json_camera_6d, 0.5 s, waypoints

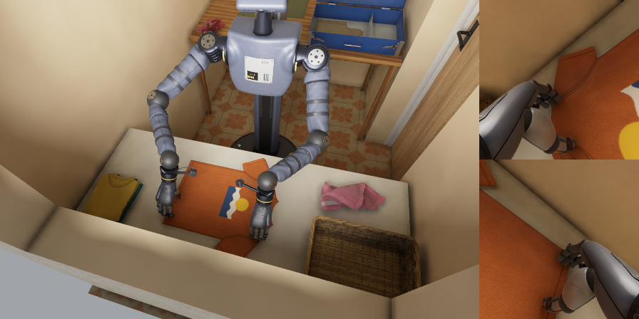R -275 198 1200, 6 56 83, -27 81 -53, 70, tips 15 5 124, 21 89 125, 4 89 125, -12 90 122, -28 92 108. L 69 268 1129, 6 56 83, 27 -81 52, 70, tips 15 -4 124, 21 -89 125, 4 -89 125, -12 -90 121, -27 -91 108. Base. Camera 1110, -6 -56 -82
{"right": {"position": [-0.275, 0.198, 1.200], "rotation": [0.961, 0.191, -0.200, -0.270, 0.806, -0.527], "gripper": 0.070, "thumb": [0.015, 0.005, 0.124], "index": [0.021, 0.089, 0.125], "middle": [0.004, 0.089, 0.125], "ring": [-0.012, 0.090, 0.122], "little": [-0.028, 0.092, 0.108]}, "left": {"position": [0.069, 0.268, 1.129], "rotation": [-0.960, -0.196, 0.201, 0.275, -0.806, 0.524], "gripper": 0.070, "thumb": [0.015, -0.004, 0.124], "index": [0.021, -0.089, 0.125], "middle": [0.004, -0.089, 0.125], "ring": [-0.012, -0.090, 0.121], "little": [-0.027, -0.091, 0.108]}, "base": [0.000, 0.000, 0.000]}

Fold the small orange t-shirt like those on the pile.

{"right": {"position": [-0.276, 0.203, 1.208], "rotation": [0.961, 0.192, -0.200, -0.271, 0.804, -0.529], "gripper": 0.070, "thumb": [0.015, 0.004, 0.124], "index": [0.021, 0.089, 0.125], "middle": [0.004, 0.089, 0.125], "ring": [-0.012, 0.090, 0.122], "little": [-0.028, 0.092, 0.109]}, "left": {"position": [0.070, 0.273, 1.136], "rotation": [-0.960, -0.196, 0.200, 0.274, -0.805, 0.526], "gripper": 0.071, "thumb": [0.015, -0.004, 0.124], "index": [0.021, -0.090, 0.125], "middle": [0.004, -0.090, 0.125], "ring": [-0.012, -0.090, 0.121], "little": [-0.027, -0.091, 0.108]}, "base": [0.000, 0.000, 0.000]}
